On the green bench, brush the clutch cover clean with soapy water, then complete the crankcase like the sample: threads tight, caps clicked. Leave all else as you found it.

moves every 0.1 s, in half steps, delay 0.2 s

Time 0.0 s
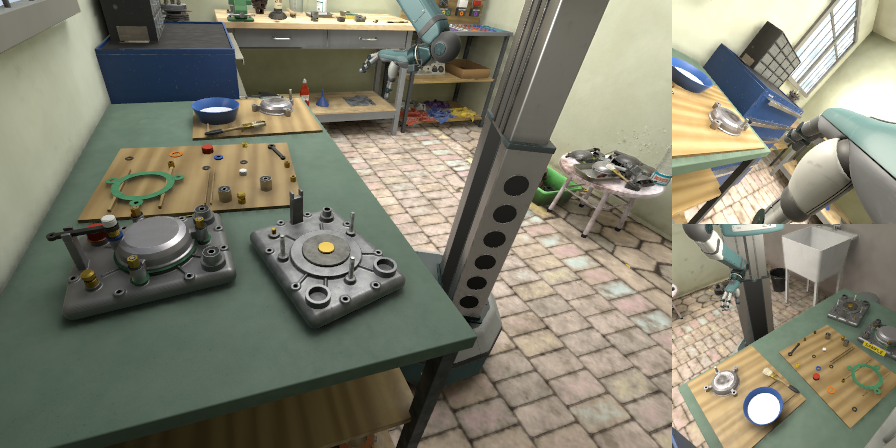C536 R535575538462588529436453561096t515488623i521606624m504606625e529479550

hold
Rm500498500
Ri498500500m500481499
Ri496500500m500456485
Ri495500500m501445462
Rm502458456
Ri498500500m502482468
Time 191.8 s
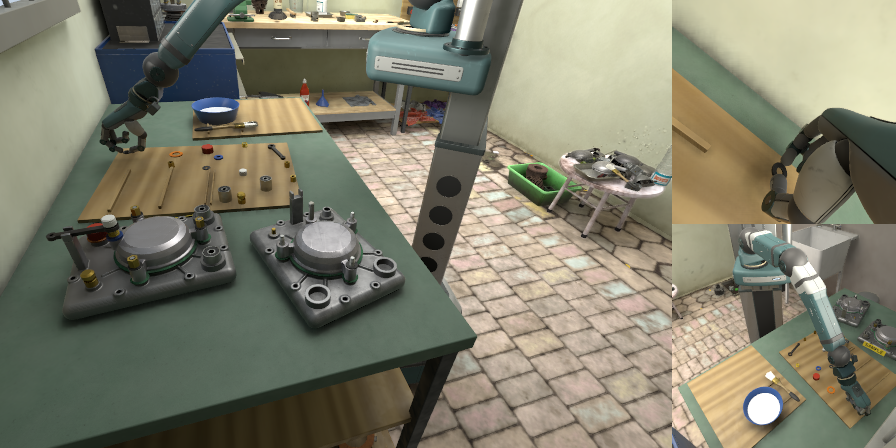C536 R372608464496600499401495485006t518531607i518561608m507543568e470503483

R500498500m500501498
hold
R500496500t500503498i501494497
R500484500t500506497i501491496m500500499
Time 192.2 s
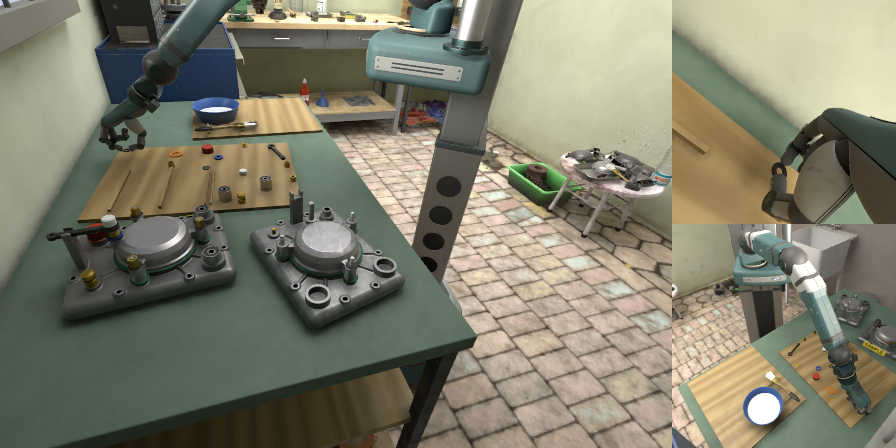C536 R372607464496600499401496485006t518531606i518561608m507544566e470501483

R500464500m500500499
R500432500m500500498
R503410499
R510402484501496498500
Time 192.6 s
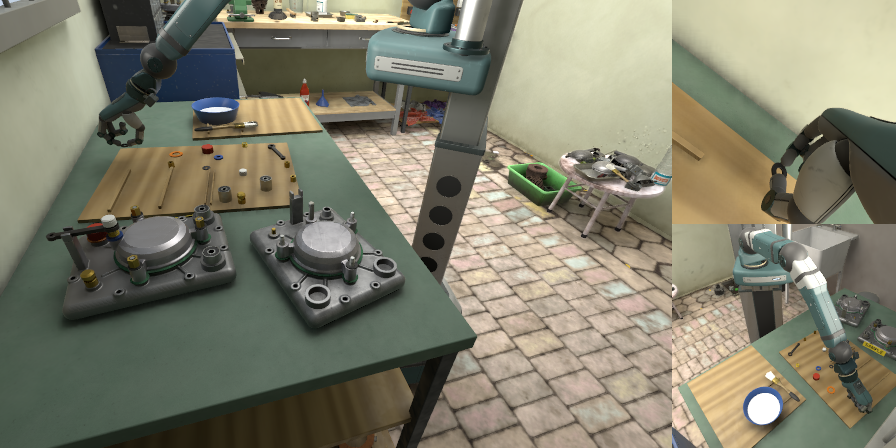C536 R372603464496600499401496485006t518531607i518561609m507544564e470498483

R524414464501492498500
R540446436500488500500
R552478415500486500500
R559496407501484498500
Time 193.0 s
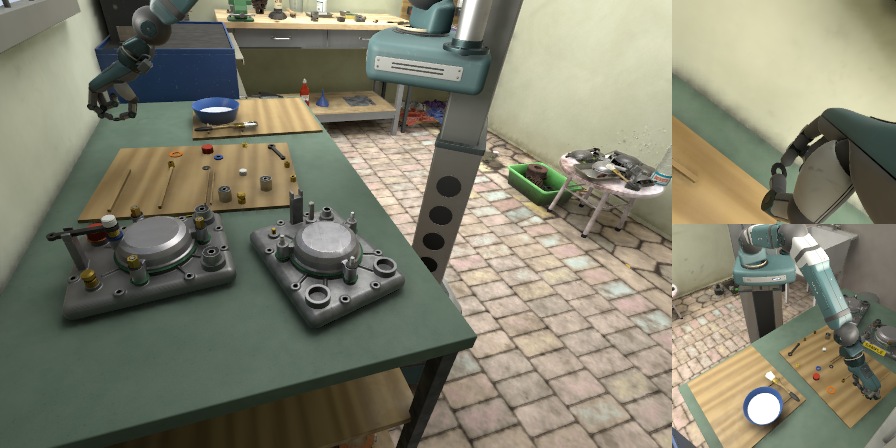C536 R375584459496600499402496481006t519531607i518560609m507544563e474482482

R561500403501482498500
R561500401500482500500
R561500403500482500500
R562500405500482500500
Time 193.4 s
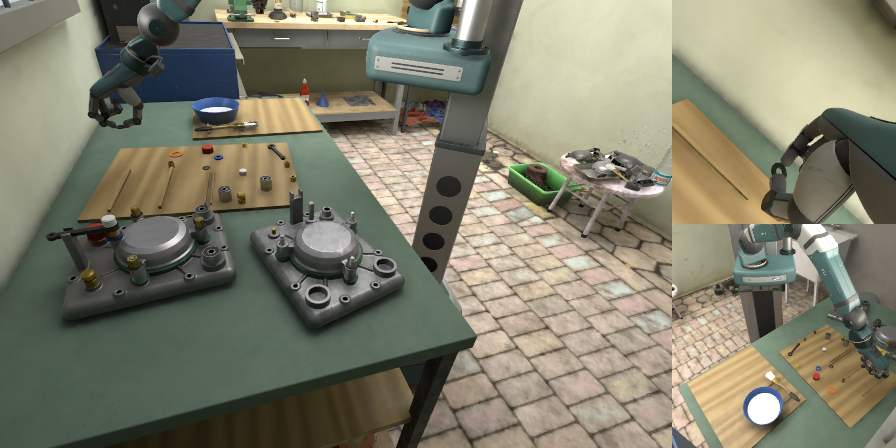C536 R387583440496600499405496469006t519531607i518560609m507544563e478475474

R566500405498482499500
R571500409498482499500
R575500414501482498500
R582500419501482498500
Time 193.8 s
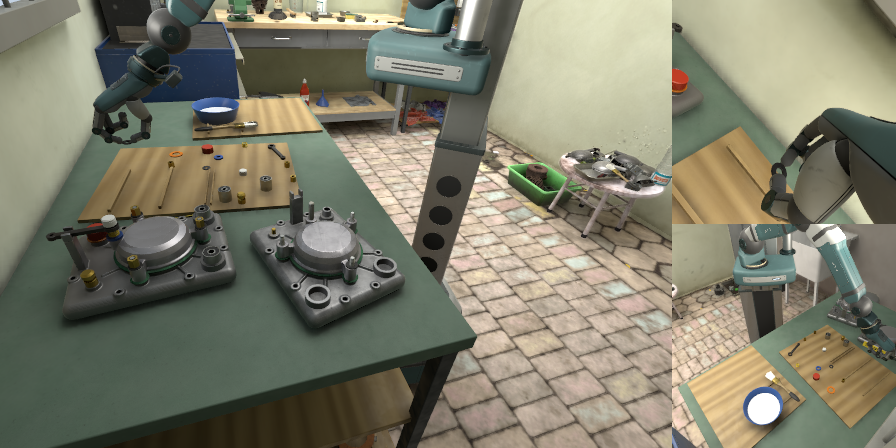C536 R399583421496600498409495458006t519531607i518560609m507544563e483471465

R585498422500482500500
R588500426498482499500
R588500426500482500500
R588500426500482500500
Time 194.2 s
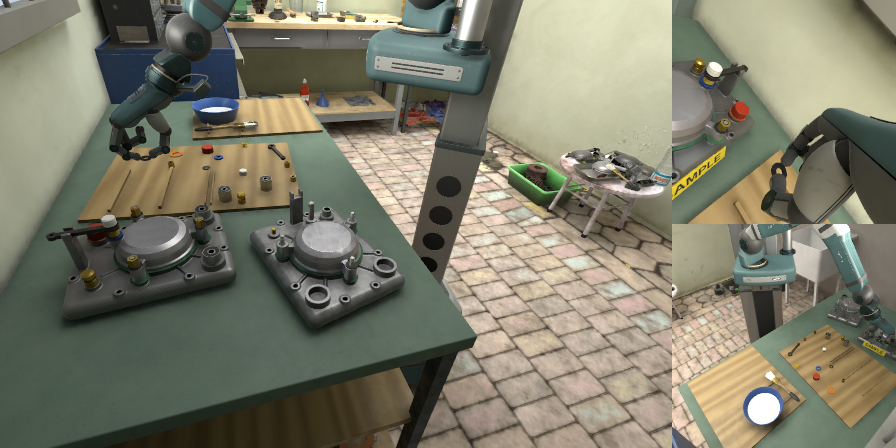C536 R416583405496600498416496446006t519531607i518560609m507544563e490467457

R590500426500480500500
R593500431500480500500
R597500437501480498500
R601500443501482498500
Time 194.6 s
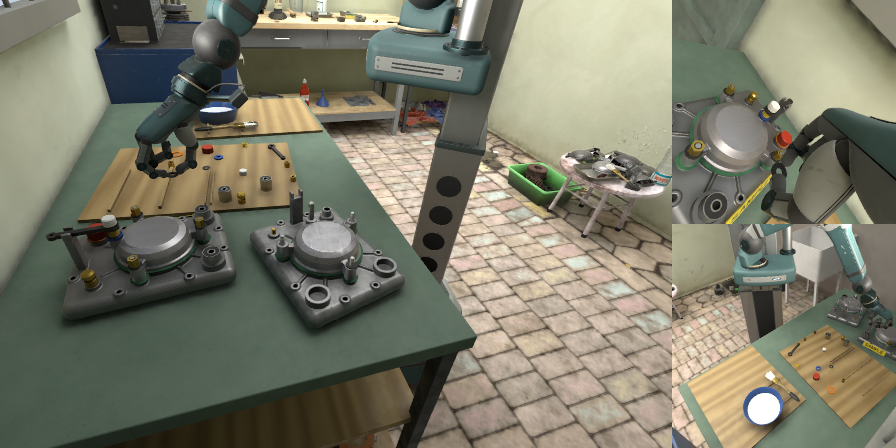C536 R434583390496600498424495435006t519531607i518560609m507544563e497464450

R605498451498482499500
R607500456498480499500
R607498456500480500500
R607500456501480498500t498506497i502491495m500501500
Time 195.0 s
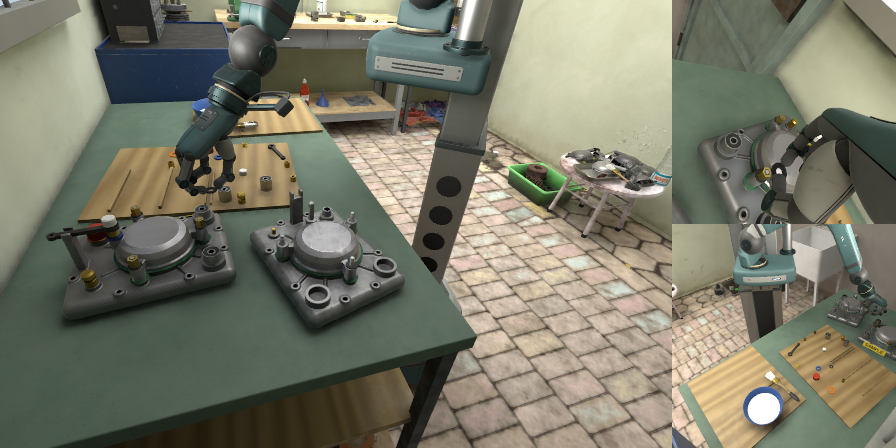C536 R454583379497600497433495425006t519531607i518560609m507544563e505461444

R605504457501480498500
R590520462500482500500
R572536471500486500500
R545544482500492500500
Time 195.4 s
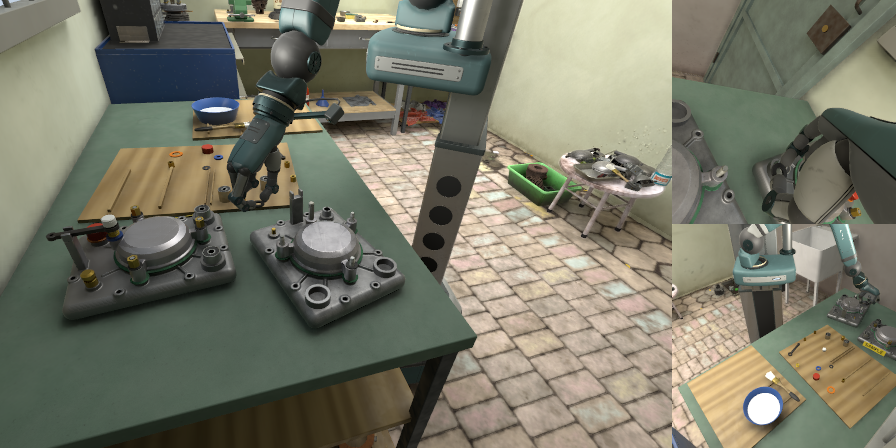C536 R475584371497600497445496417007t517531607i518560609m507545563e514458439

R520540490
R505524498
hold
R502500501500500500500
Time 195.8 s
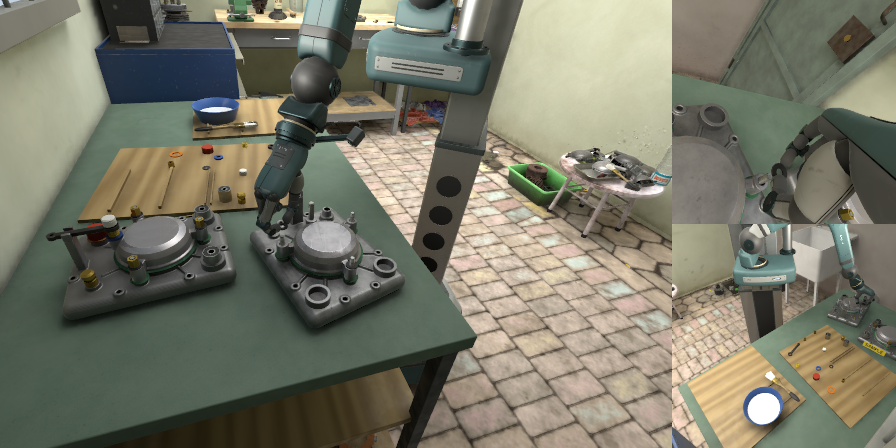C536 R482592368498600497450496414007t517531607i518560609m507545563e517463434

hold
R500500500
R499506497
R499514497
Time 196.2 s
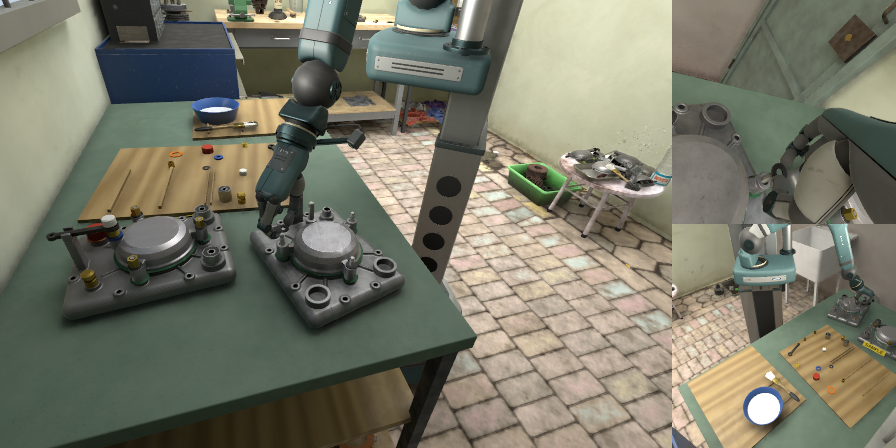C536 R483592367498600497450496414007t517531607i518560609m507545563e517464433

R501516498
R500512500
R500508500
R500508500
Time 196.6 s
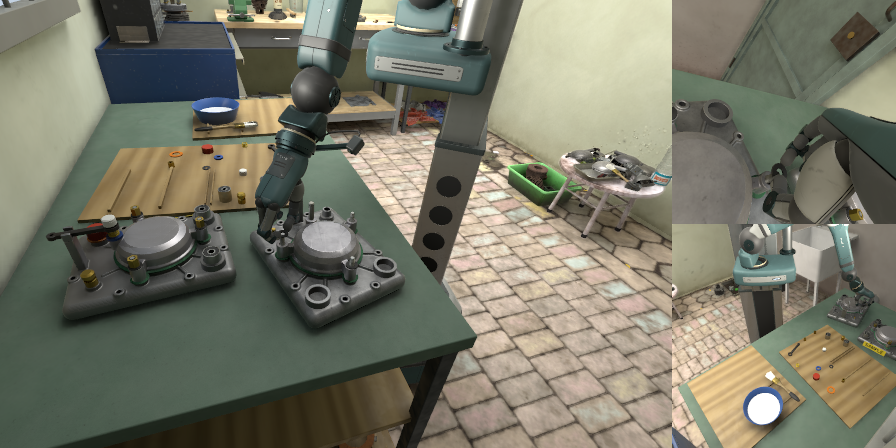C536 R483595367498600497450496414007t517531607i518560609m507545563e516466432

hold
hold
hold
R500506500
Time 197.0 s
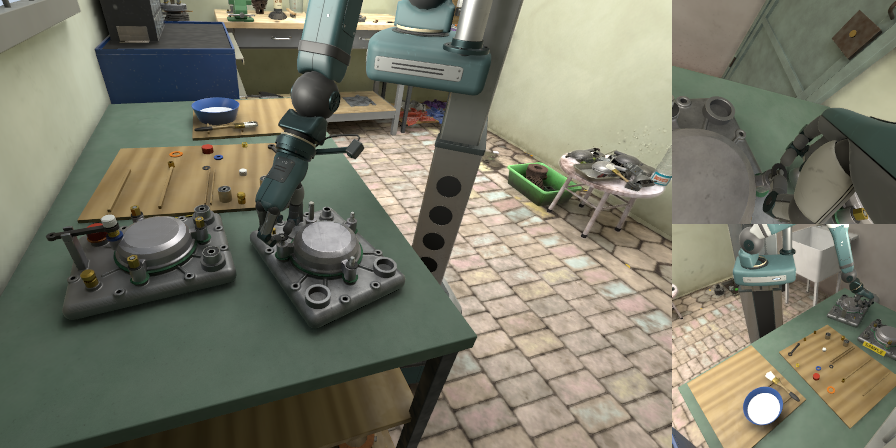C536 R483596367498600497450496414007t517531607i518560609m507545563e516467431

R500512500
R500516500
R500516500
Rt501507496
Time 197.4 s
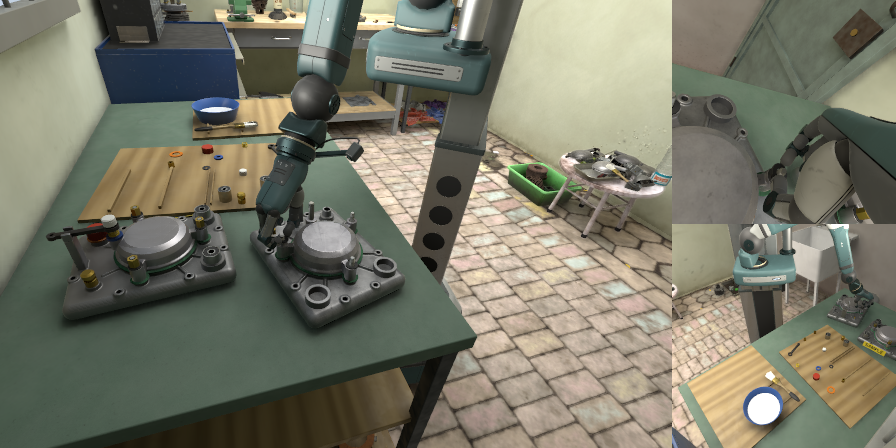C536 R483598367498600497450496414007t517531607i518560609m507545563e516468431

hold
hold
Rt500503498i501495498
Rt499500500i500499500
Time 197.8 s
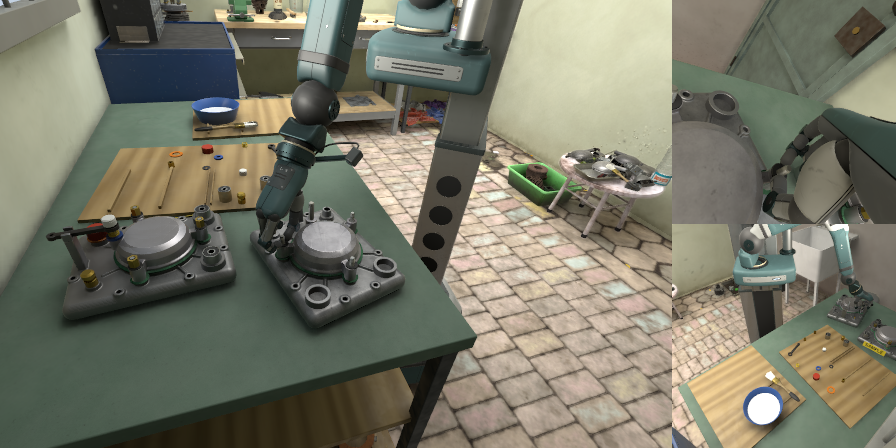C536 R482599367498600496450496414007t517531607i518560609m507545563e515470430

Rt500498500i500502500
Rt499495500i499505500
Rt500493500i499509499m500499503
Rt500496500i499507499m500499506
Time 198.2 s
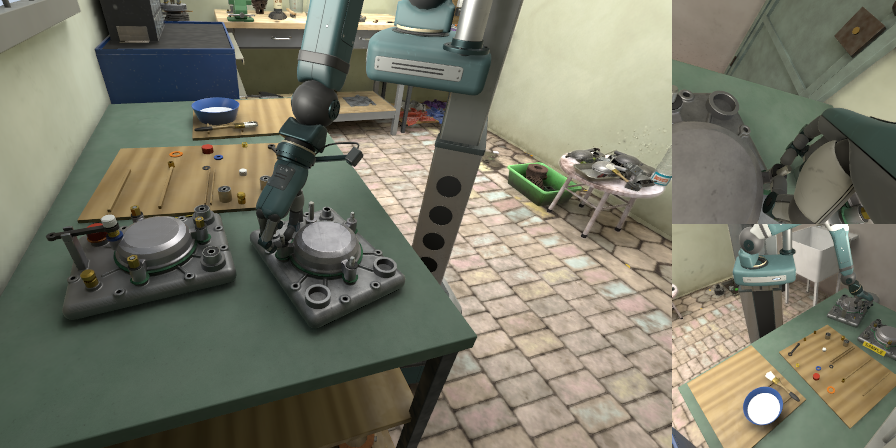C536 R483599367498600496450496414008t517530607i518561609m507545563e515470430

Rt500498499
Rt500500499m500500506
R500496500m500500505
R500488500i500499500m500499505
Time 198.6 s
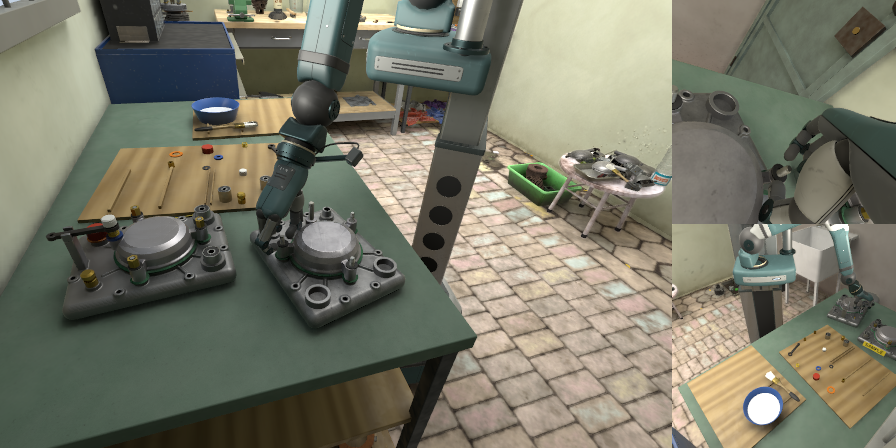C536 R483599367498600497450496414017t517525607i517569608m507544568e515470430

R499476502
R494464504500502500500
R491462507
R489470507500502500500
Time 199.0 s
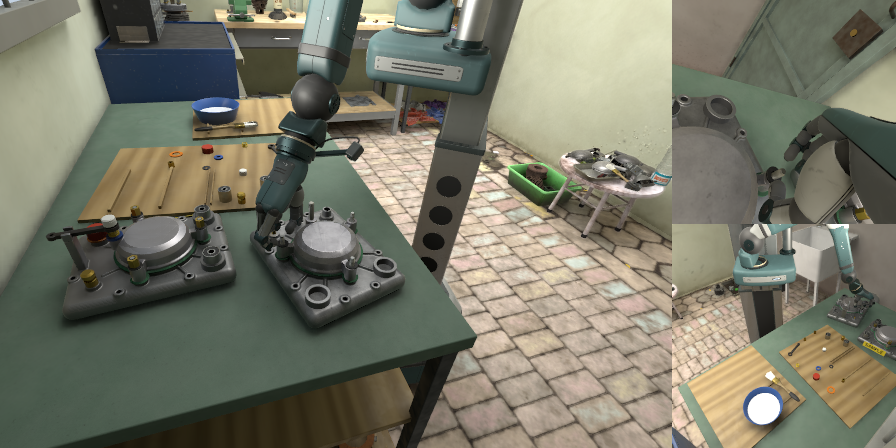C536 R482596367498600497450496414016t517525606i517568608m507543574e516468431

R492482505500502500500
hold
hold
hold
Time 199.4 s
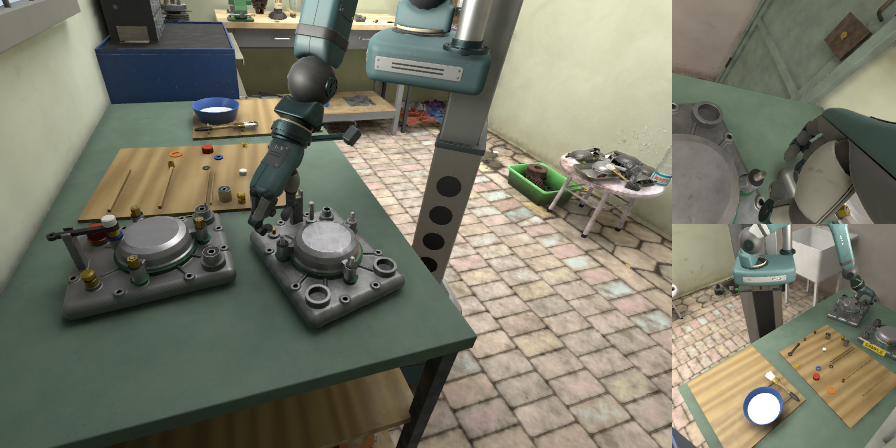C536 R481591368498600496448496415016t517525606i517568608m507543574e516463434

Rt504502501i499504502m500500501
Rt525515503i499518509m499499515
Rt544533496i500544508m497528545
Rt545550482i504562492m497581544
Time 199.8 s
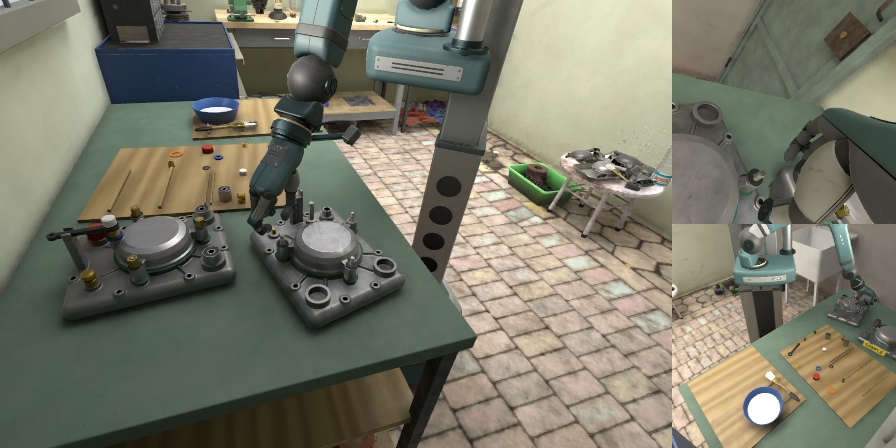C536 R480591368498600496448496415016t519526607i517571609m507543575e516463434

Rt524558469i510554481m499602515
Rt495551469m501578487
Rt487532479i507511491
Rt490513492i501499502m500508494
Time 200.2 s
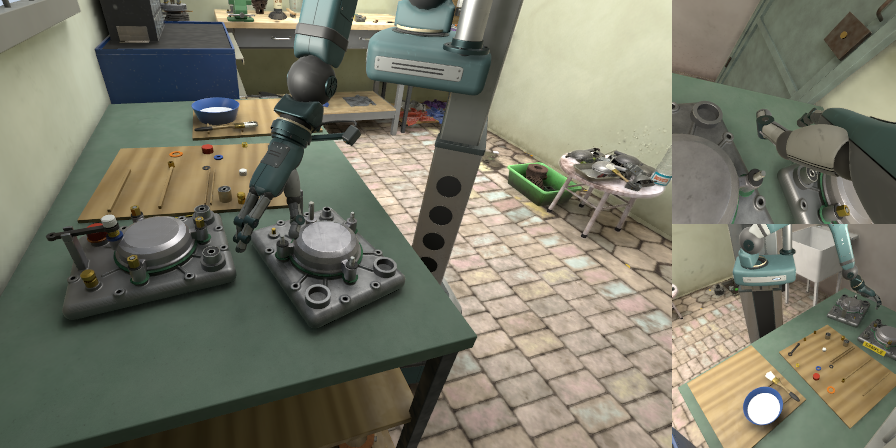C536 R480591368498600496448496415037t571582588i522637603m504629620e516463434

Rt497494504i494477519m499479512
Rt494477513i491445529m499431514
Rt484463513i492420522m501404481
Rt471455503i498430507m503424455
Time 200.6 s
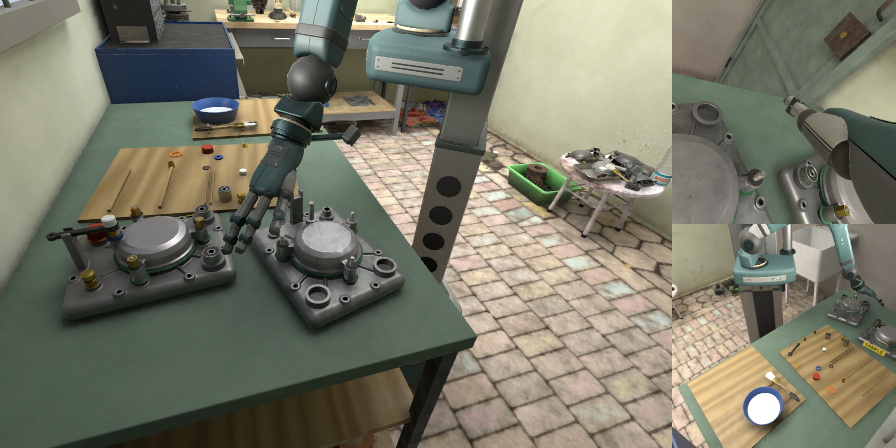C536 R480591368498600496448496415017t557599578i522629611m504634617e516463434

Rt472463495i501456497m502465455
Ri501483496
Rt489488498i500494498m500499492
Rt496497497
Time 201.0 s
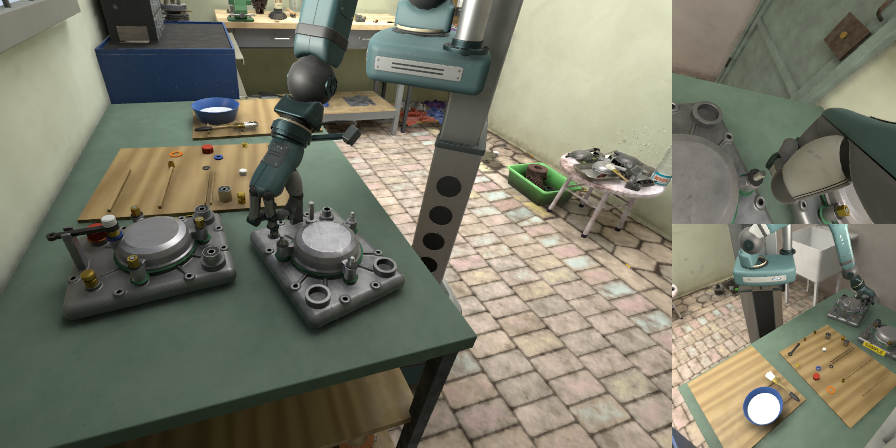C536 R480591368498600496448496415000t529551585i517552626m506544579e516463434

R500490500t499499498i500499500
R500474500t499500498
R490456511500504500500t499500498
R471444532500508500500t498500498
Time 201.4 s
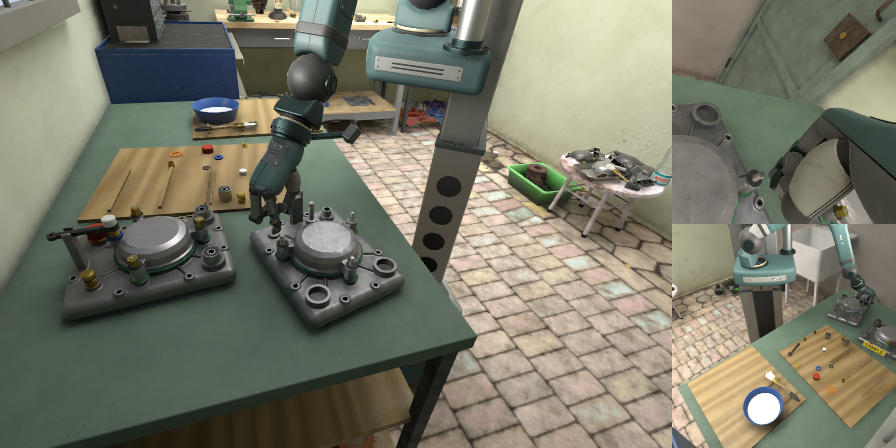C536 R480590368498600496448496415000t523544582i517547624m506544574e516463434

R449450554500514500500
R432474571501518498500
R422494580503522499500
R419500583503522499500
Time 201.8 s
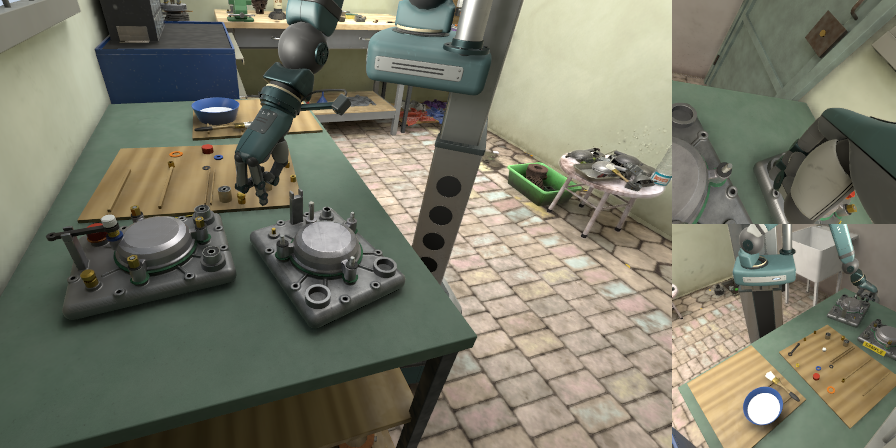C536 R473580376497600496442495419000t521544580i517548625m506544574e516455441

R418500585503522499500
R418500585500524500500
R419500588500524500500
R423500591503524499500
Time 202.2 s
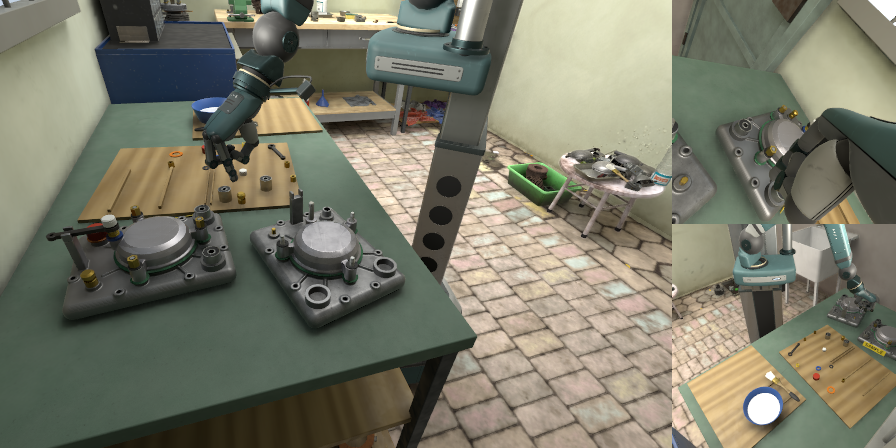C536 R458580392498600498430497429000t521544580i517548625m506544574e509453449

R429500596503522499500
R438500601502522501500
R445500606500524500500
R451500608501524498500
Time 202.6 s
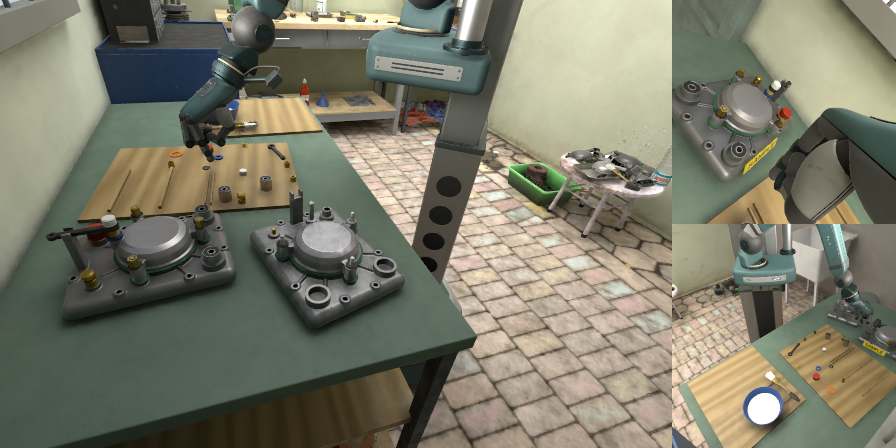C536 R443580411499600499419498441000t521544580i517548625m506544574e502452457

R452500610503524499500
R454502611503524499500
R456504610502524501500
R458506606500522500500
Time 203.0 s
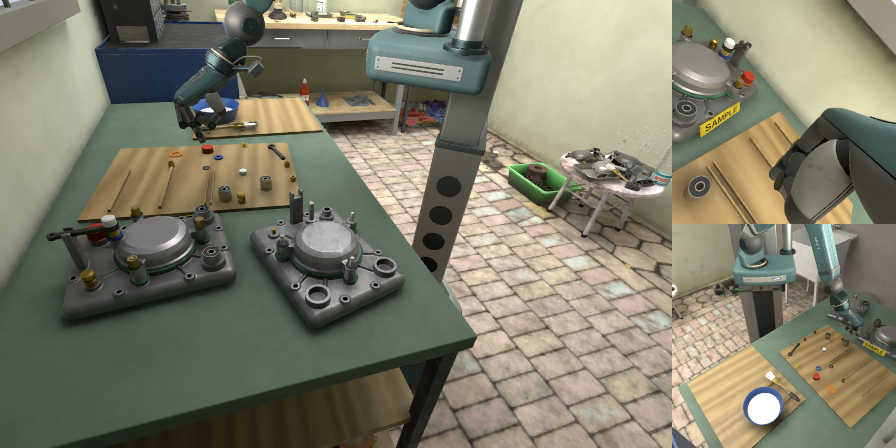C536 R433580432500600499410499456000t521544580i517548625m506544574e497451467

R462522593503520499500
R472544573501514498500
R481562546500510500500
R491568524
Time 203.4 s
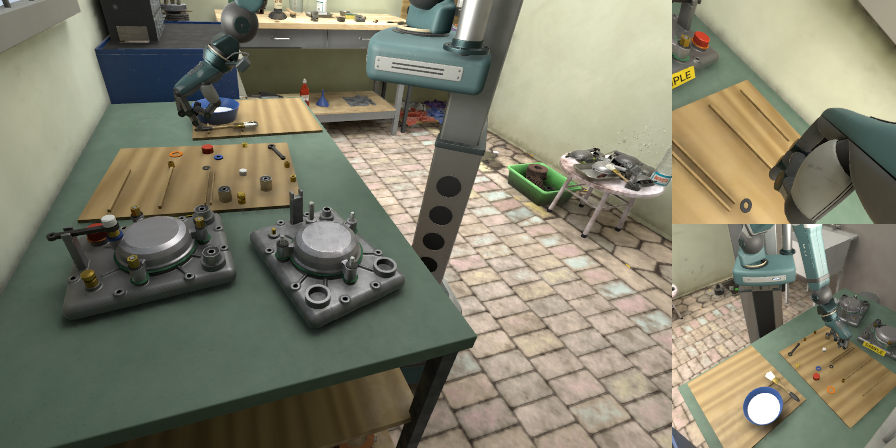C536 R426583451500600500405500470000t521544580i517548625m506544574e492452476

R497564509
R499552504
R499534502
R502516501
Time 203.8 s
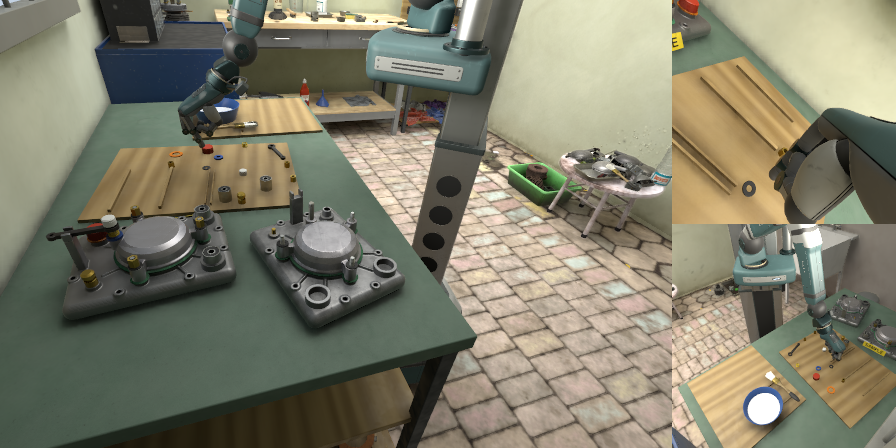C536 R424596456500600500404500473000t521544580i517548625m506544574e485462477

R502504501
hold
hold
R500514500
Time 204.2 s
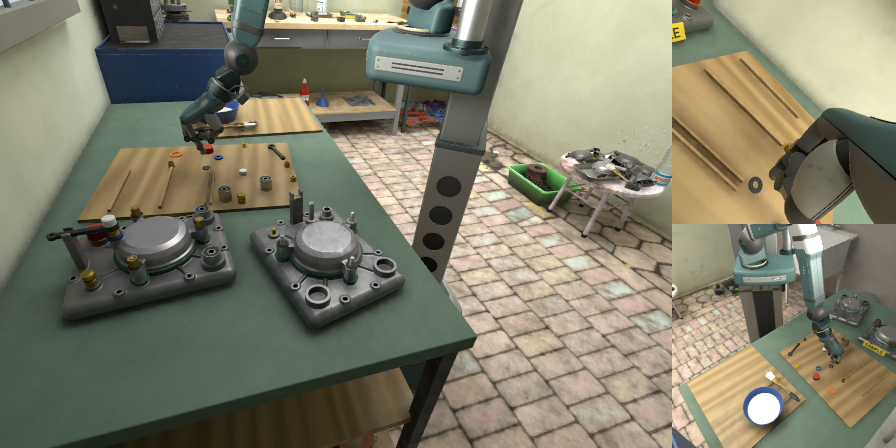C536 R424600456500600500404500473000t521544580i517548625m506544574e483465476

R500528500
R499540502
R499540502
R499532502500500500500
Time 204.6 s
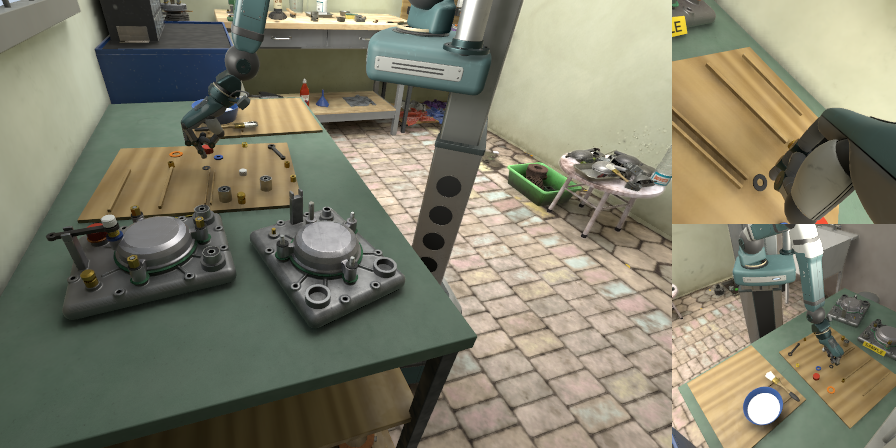C536 R424603456500600500404500473000t521544580i517548625m506544574e481468476

R496518501
R487508500
R481506500
R477504500
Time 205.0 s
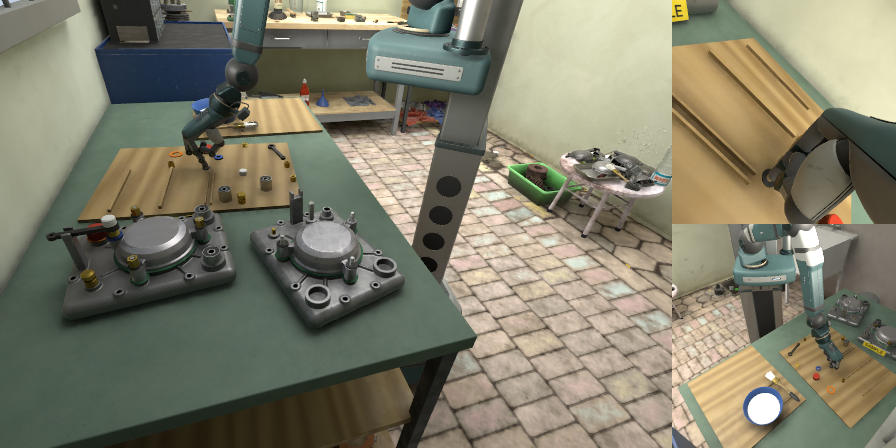C536 R423609456500600500404500473000t521544580i518546624m506544574e479473475

R477504500
R477504500500502500500i499504501
R477504500
R477504500i499506502
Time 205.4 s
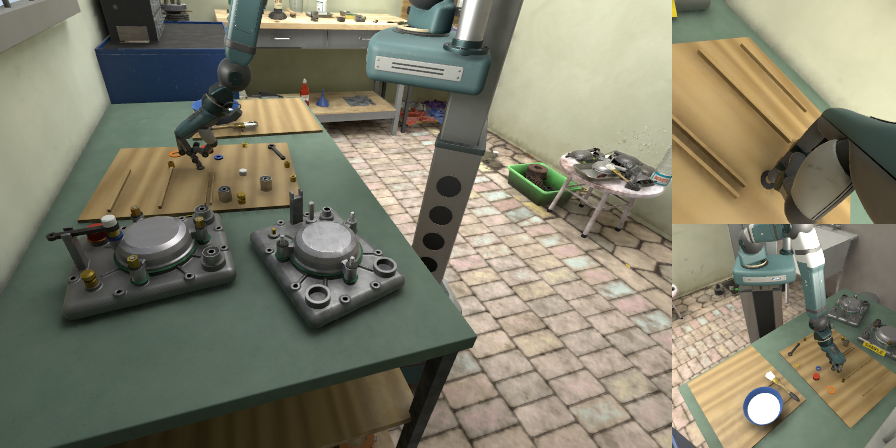C536 R418609456500600500404500474000t521544580i518544623m506544574e478475476

R478500501
R485488501i499507503
R491474501
R496462501i500501500
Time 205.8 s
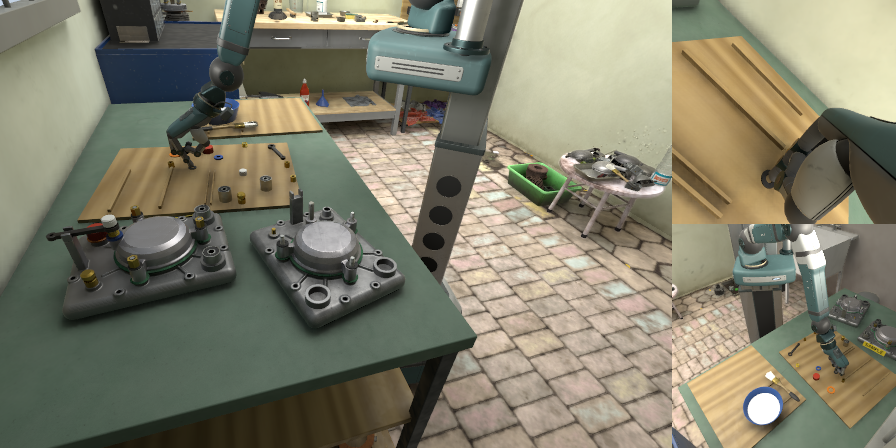C536 R414609456500600500403500474000t521544580i517547624m506544574e477476476

R499462502i500497499
R501478503
hold
R500500500
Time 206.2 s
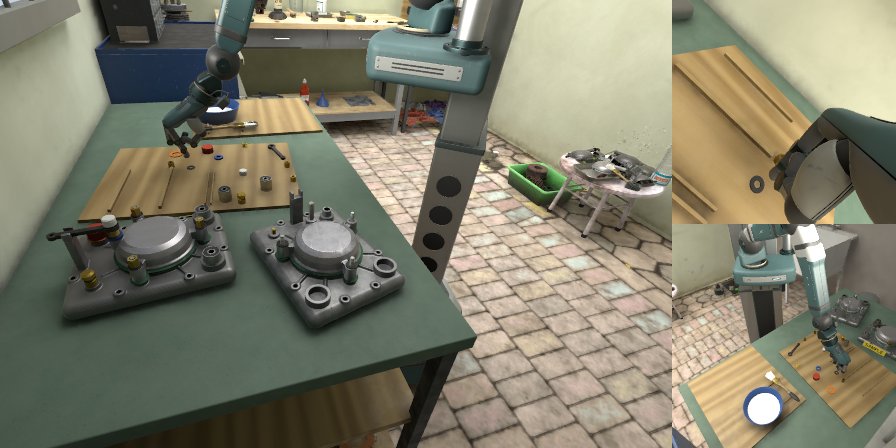C536 R413602456500600500403500474000t521544580i517547624m506544574e479472477

hold
R498498499498502499500
R495490496494508500500
R493478491487516502500
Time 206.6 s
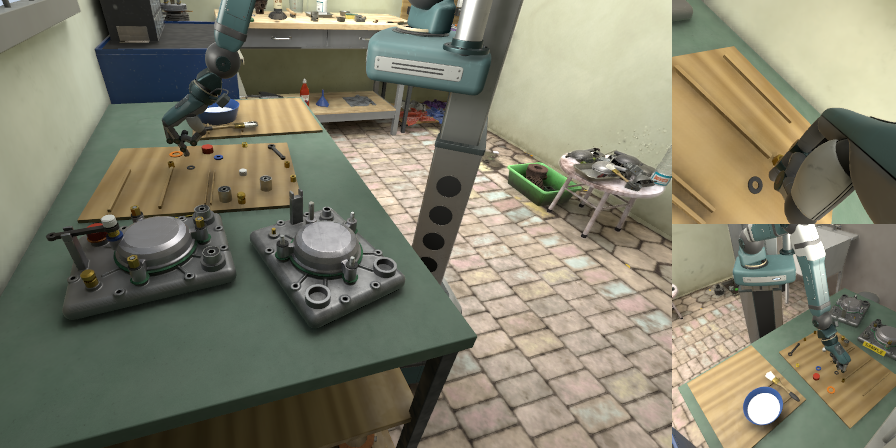C536 R413602456500600500403500475000t521544580i517547624m506544574e479471477

R489460483475528506500
R485446476464538506500
R482438472456544505500
R480436472454544505500
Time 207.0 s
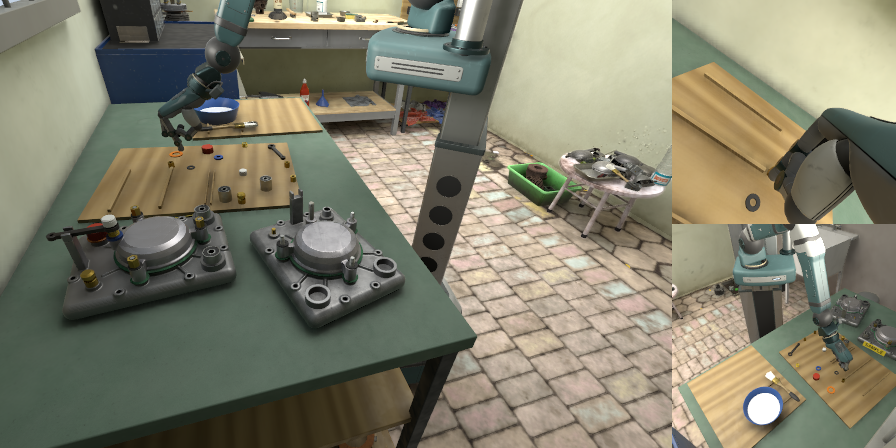C536 R411596453497599487401495490000t521544580i517547624m506544574e481468477

R480436472451542506500
R482440472454538505500
R485454477463528504500
R490470486474518501500
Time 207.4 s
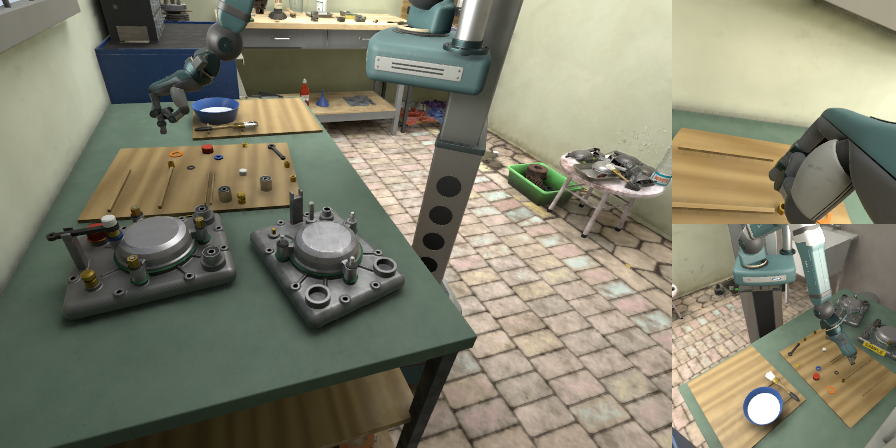C536 R407582446485589458403493522000t521544580i517547624m506544574e484462477

R496486492487510502500
R499494497
hold
hold
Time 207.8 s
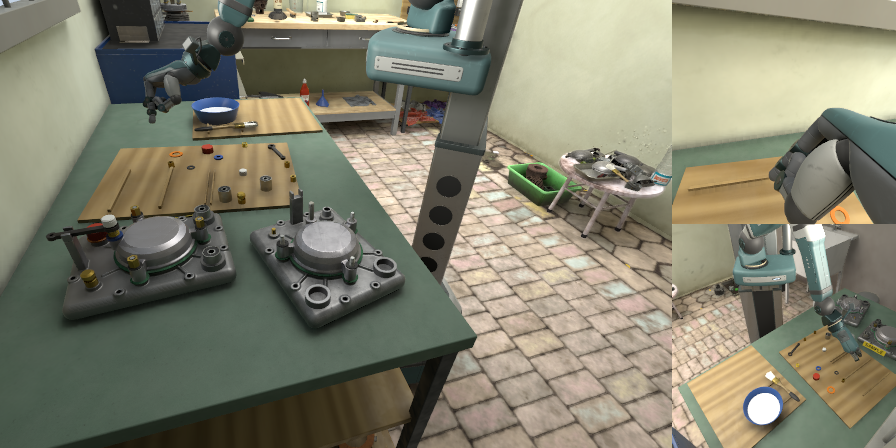C536 R405576443478581446406497534000t521544580i517547624m506544574e486460476

B500500497
B500500487
B500500471
R499500502 B500500455
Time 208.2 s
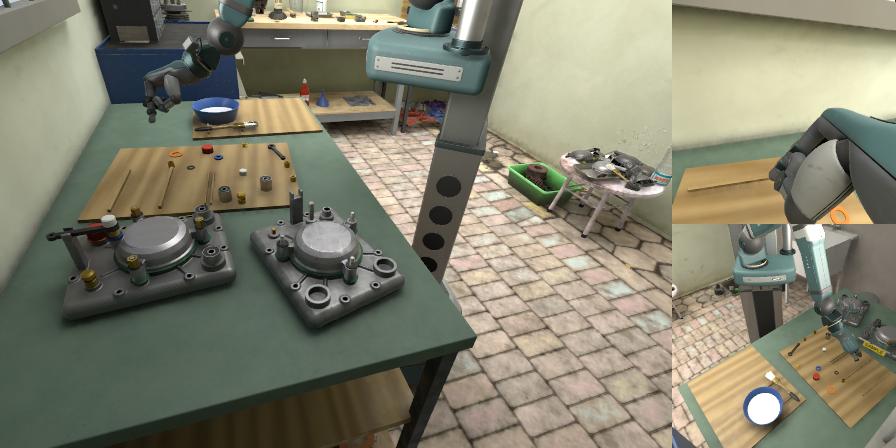C536 R404576443477582447406497535000t521544580i517547624m506544574e486460476

R499500504 B500500443
B500500434
B500500427
R501500503 B500500423
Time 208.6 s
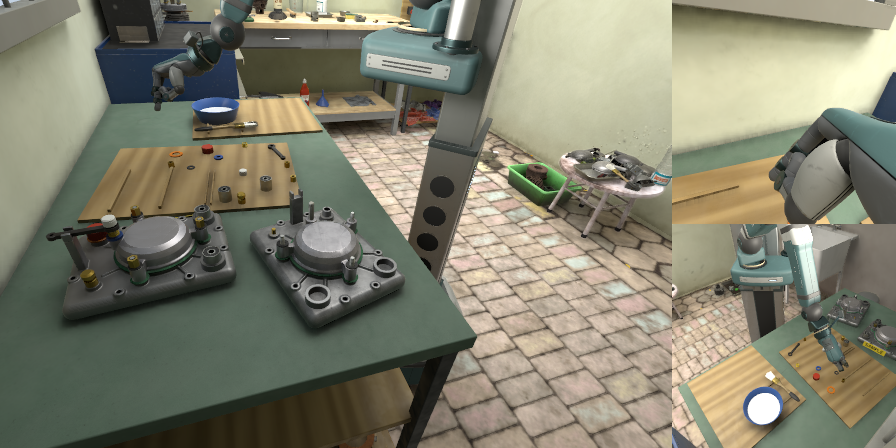C536 R399576466470582450412497547000t521544580i517547624m506544574e485460486

B500500423
B500500427
B500500434
B500500444
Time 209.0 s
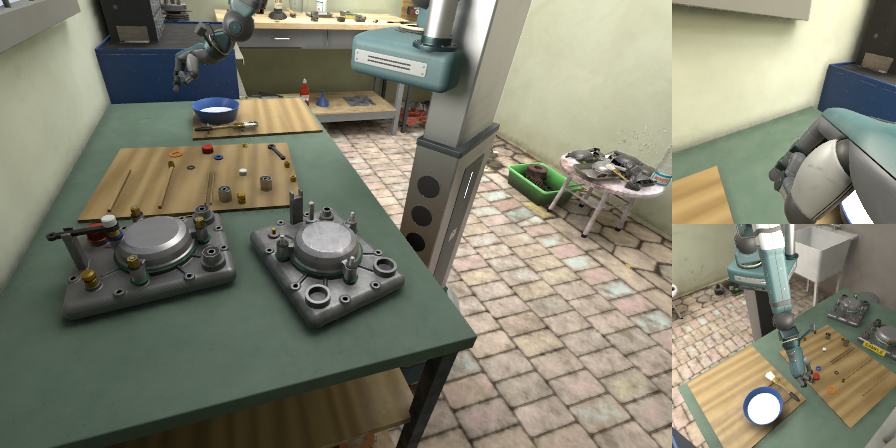C536 R398576503460582458424497565000t521544580i517547624m506544574e486460504

R500498500 B500500456
R499498497 B500500470
B500500486
R499500496 B496500504
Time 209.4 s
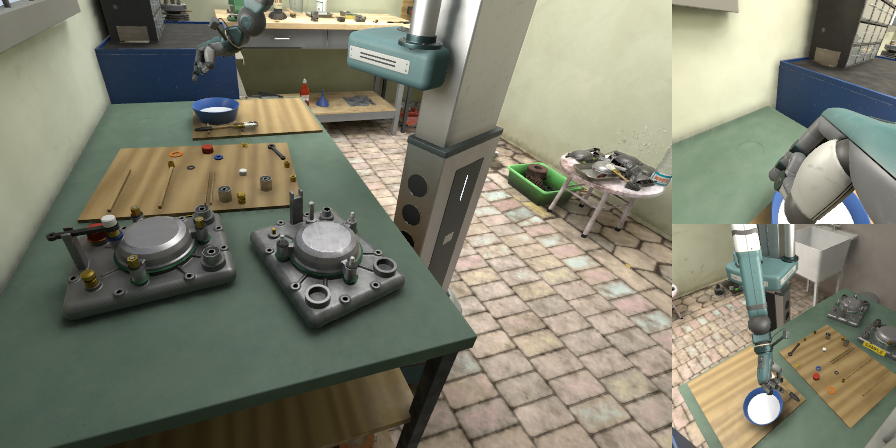C536 R402576529454582464435497576000t521544580i517547624m506544574e489460517

R501500498 B487500522
R501500496 B476499541
B468498556
R502498494 B462498565
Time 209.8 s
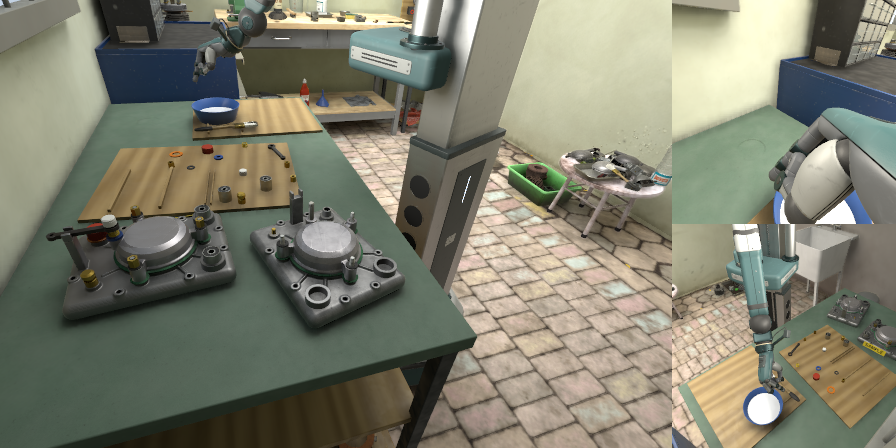C536 R403577523455581463433497574000t521544580i517547624m506544574e490460516

R500498500500500500500 B459497568
B459497568
R503498499 B463498561
B471499547
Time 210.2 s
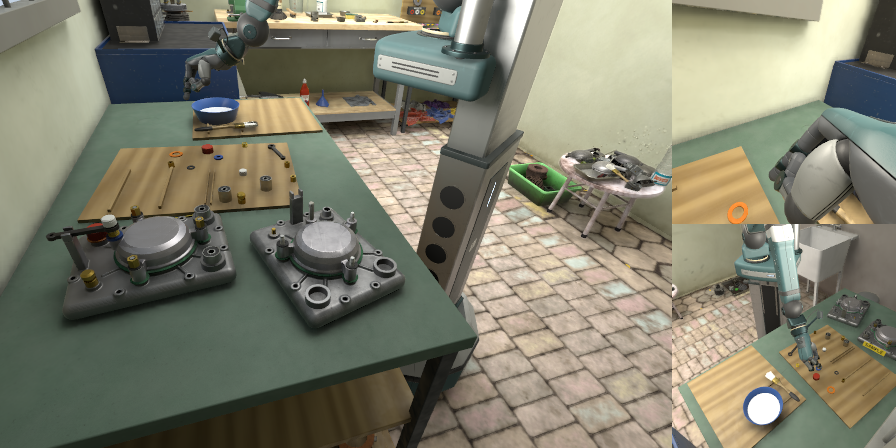C536 R411576479463581455420497560000t521544580i517547624m506544574e498460491

R498502506 B480499533
B491500517
R499502504
hold
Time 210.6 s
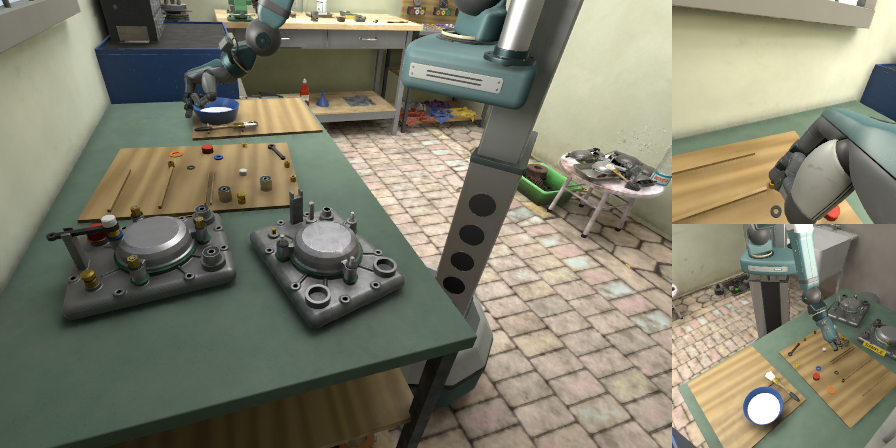C536 R422576451469582451413497550000t521544580i517547624m506544574e507460472

R499500502
hold
hold
hold
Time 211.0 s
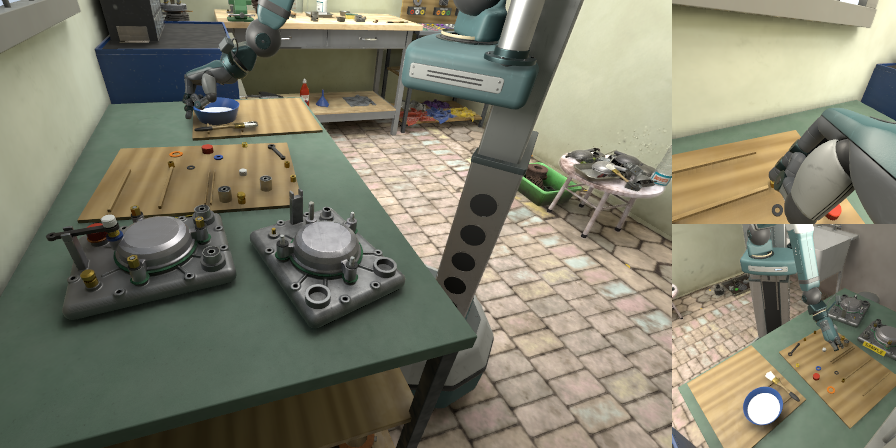C536 R421576452469582451413497550000t521544580i517547624m506544574e507460471

hold
hold
hold
Rt500501506i499508503
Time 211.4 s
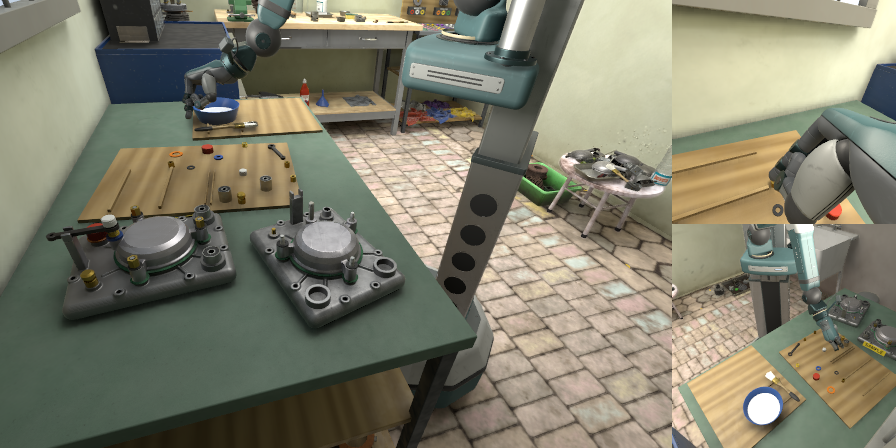C536 R421576452469582451413497550000t521544580i517547624m506544574e508460471

Rt498494526i497526505
Rt496471542i498542503
Rt495447535i499546498
Ri501535495
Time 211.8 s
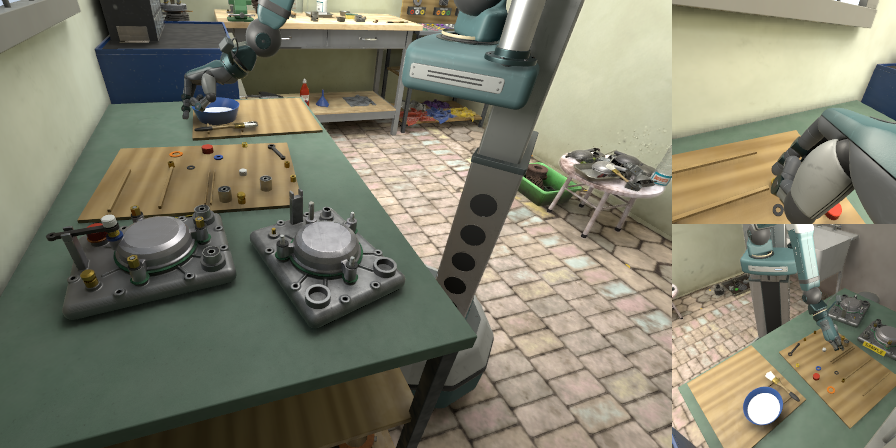C536 R421576452469582451413497550000t520543596i515563628m506544574e507460471

Rt498469502
Rt499487498
Rt500495499
R500502500t500507501i499496501
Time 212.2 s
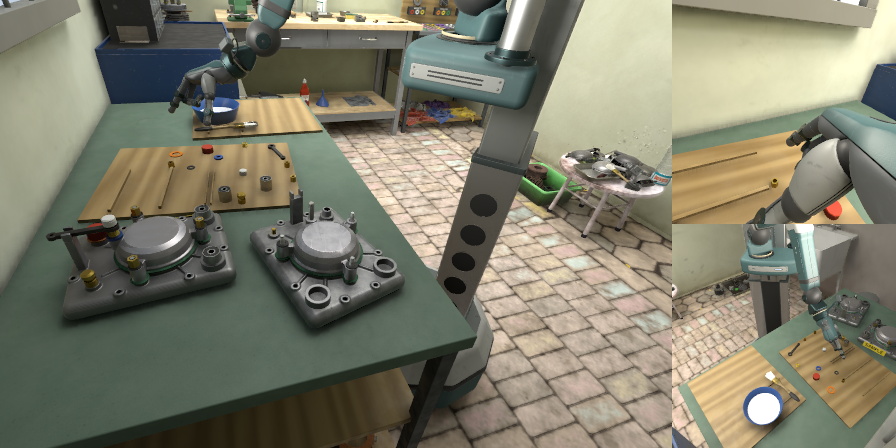C536 R421576452469582451413497550069t515491624i516605624m506544574e508460471

R499514502t500512501i499489501
R499530504t500513501i499489501
R495558509500502500500t500510500i500487495
R493584512i500487489
